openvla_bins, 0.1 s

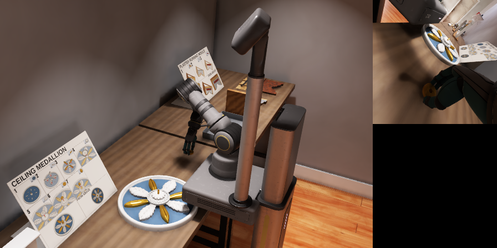R 18 133 2032, -4 87 49, -51 41 -76, 28, tips 13 19 104, 18 60 105, 3 58 105. Base. Camera 1146, 4 -88 -48

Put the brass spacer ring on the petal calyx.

119 132 112 128 121 124 42 128 128 128 128 128 128 128 128 128 128 128 128
